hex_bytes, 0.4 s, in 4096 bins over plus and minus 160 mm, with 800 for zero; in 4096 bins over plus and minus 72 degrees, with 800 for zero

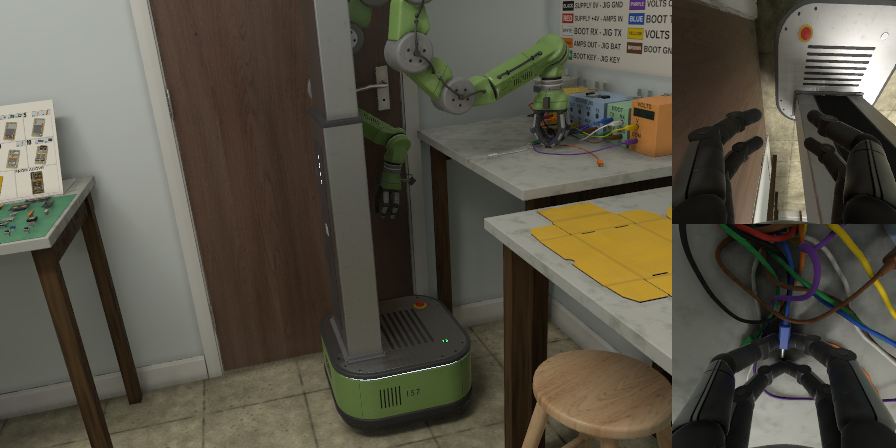R 573 440 1686, 0 100 0, 82 0 -57, 5, tips 18 -10 145, 18 11 145, -18 5 146, -18 -4 146. L 96 705 1959, -24 97 -5, 19 0 -98, 50, tips 18 33 146, 18 -33 146, -18 -33 146, -18 33 146. Base. Camera 1305, -4 35 94, 99 10 0

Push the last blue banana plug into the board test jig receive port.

7DB8047ED8007FF7F2FFF80080080080080080080080080080080080080080080080080080099C800800800800800800800800800800800800800800800
